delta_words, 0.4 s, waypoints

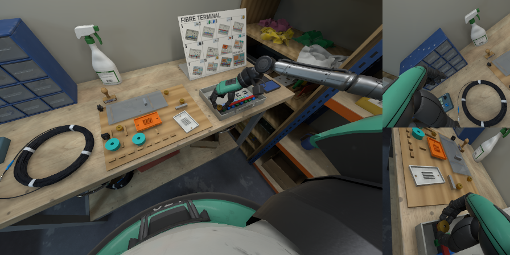R 137 410 407, -1 100 0, -97 -1 23, 21, tips 15 29 124, 24 65 126, 6 65 125, -10 41 66, -21 40 60. L -462 63 133, 1 100 0, 45 0 -89, 96, tips 15 12 123, 21 -106 124, 4 -106 125, -13 -107 122, -28 -104 102. Base. Head -18 52. Camera 1365, 1 82 57, 100 -2 0

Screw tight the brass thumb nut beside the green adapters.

R right 1 tipaway 0 close 18t501511498i499493499m500496498r500500496l500500497 L right 0 B500500500
